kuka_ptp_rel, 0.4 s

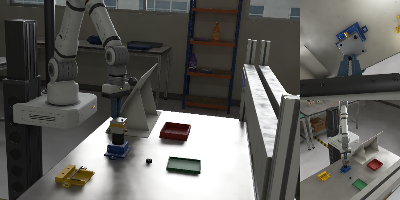R joints 40 19 118 0 42 168, 403 -284 946, 0 -1 -100, -46 -89 0, 7. Torso joints 479. Base. Camera 761 -1538 1349, -17 95 -25, 98 19 5

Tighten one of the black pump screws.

PTP_REL {A1 -0.01, A2 0.01, A3 -0.01, A4 0.03, A5 0.02, A6 0.53}
GRIP(21.9)
